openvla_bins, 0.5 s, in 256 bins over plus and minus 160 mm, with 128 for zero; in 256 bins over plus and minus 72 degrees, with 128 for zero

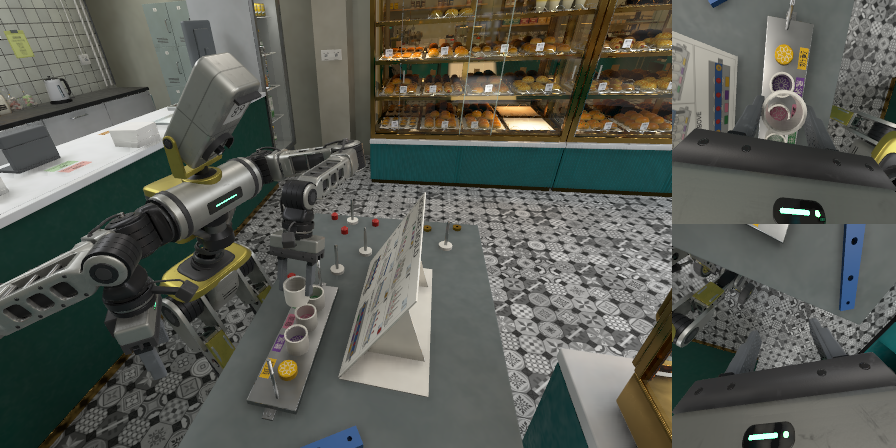R -311 229 594, 5 85 52, 36 47 -81, 68. L -90 142 754, -6 97 22, -94 -13 31, 54. Base. Camera 1529, -6 -85 -52

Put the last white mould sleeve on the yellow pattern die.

128 128 128 128 128 128 157 111 204 93 128 122 124 93 128 128 128
